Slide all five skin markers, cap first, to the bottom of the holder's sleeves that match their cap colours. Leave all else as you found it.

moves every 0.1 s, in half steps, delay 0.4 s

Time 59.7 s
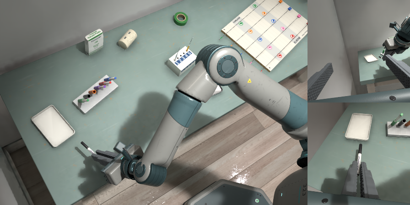C564 R493765327444575535569519570008e572676363 L503727238448509585586504551128e583788157

R507446591417534509500e604550641
R506454594417534505500e599560625
R504466593415532501500e593570610
R501478597415532497500e587576597
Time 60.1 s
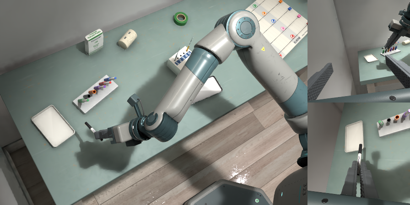C564 R495750342438578509574555538008e591677397 L503727238448509585586504552128e583788157

R496494600414532492500
R492510600419530489500
R487526589433524488500
R484538575451518492500
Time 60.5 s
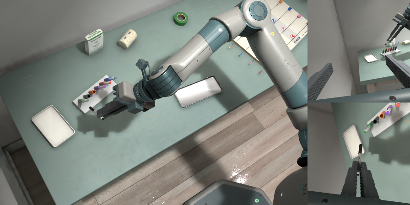C564 R495745354436576489577564501008e603683412 L503727238448509585586504552128e583788157

R482542552469510495500
R484540535
R491526519
hold
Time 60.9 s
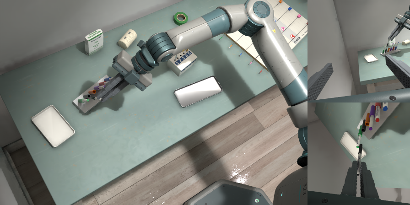C564 R494747369437571468578552464008e614696423 L503727239448509585586504552128e583788157

hold
hold
hold
hold
